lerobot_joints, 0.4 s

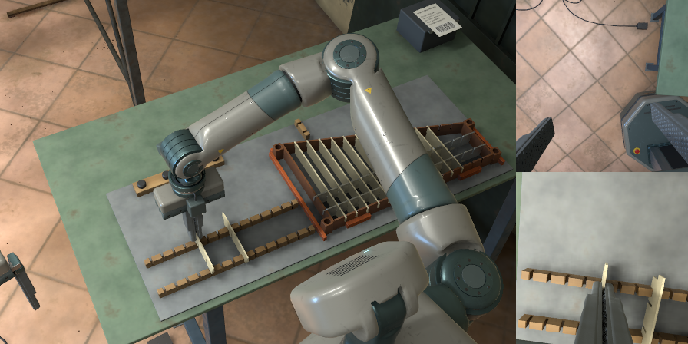R joints 105 21 -109 106 -80 74 93, 556 -49 55, 0 0 -100, -21 -98 0, 2. L joints 129 61 -110 112 -67 97 -130, 505 365 238, 0 0 -100, 0 -100 0, 128. Torso joints 630. Base. Camera -139 324 1257, 49 -38 -79, -61 -79 0
{"right_j1.pos": 105.1, "right_j2.pos": 21.4, "right_j3.pos": -108.5, "right_j4.pos": 106.0, "right_j5.pos": -79.7, "right_j6.pos": 73.9, "right_j7.pos": 92.9, "right_grip.pos": 1, "left_j1.pos": 128.9, "left_j2.pos": 60.6, "left_j3.pos": -109.6, "left_j4.pos": 112.0, "left_j5.pos": -67.4, "left_j6.pos": 96.8, "left_j7.pos": -130.4, "left_grip.pos": 100, "t1.pos": 630.3, "forward.pos": 0.0, "left.pos": 0.0, "turn_left.pos": 0.0}

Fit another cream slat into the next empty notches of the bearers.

{"right_j1.pos": 110.3, "right_j2.pos": 28.8, "right_j3.pos": -106.5, "right_j4.pos": 110.6, "right_j5.pos": -75.4, "right_j6.pos": 78.0, "right_j7.pos": 89.6, "right_grip.pos": 0, "left_j1.pos": 129.0, "left_j2.pos": 60.5, "left_j3.pos": -109.6, "left_j4.pos": 112.0, "left_j5.pos": -67.4, "left_j6.pos": 96.8, "left_j7.pos": -130.3, "left_grip.pos": 100, "t1.pos": 630.4, "forward.pos": 0.1, "left.pos": 0.0, "turn_left.pos": 0.0}
